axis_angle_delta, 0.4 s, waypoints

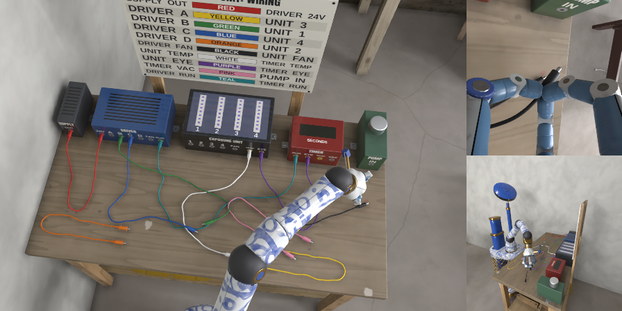R 609 -380 116, 32 -41 -85, -42 -87 26, 2, tips 0 -10 132, 5 3 130, -8 6 133. Base. Camera 46 -51 1478, 41 4 -91, 12 -99 0

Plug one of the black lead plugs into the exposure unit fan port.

position: -1.9 4.0 6.5; rotation: 0.27 0.25 0.93 9.0; gripper: 0.0; thumb: 0.0 0.9 -0.5; index: -0.7 -0.4 -0.4; middle: 1.2 -0.8 -0.9
base: 0.0 0.0 0.0
